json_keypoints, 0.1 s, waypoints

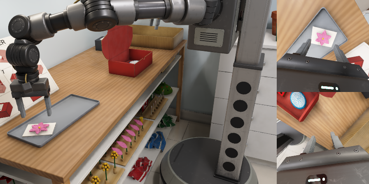R 457 -227 963, 21 0 -98, 81 -56 17, 50. L 502 701 836, 0 -1 -100, 85 53 -1, 76. Base. Camera -151 1227 1283, 40 -81 -44, -90 -44 -1
{"right": {"points": [431.8, -226.9, 1080.6, 428.0, -207.5, 957.1, 485.3, -246.6, 969.3]}, "left": {"points": [502.4, 701.5, 956.1, 542.6, 726.2, 835.8, 461.2, 675.3, 836.4]}, "base": [0.0, 0.0, 0.000]}

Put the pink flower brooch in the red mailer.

{"right": {"points": [431.9, -227.0, 1080.4, 428.0, -207.6, 957.0, 485.3, -246.8, 969.1]}, "left": {"points": [504.2, 708.1, 953.5, 544.4, 733.9, 833.4, 463.2, 682.7, 833.5]}, "base": [0.0, 0.0, -0.001]}
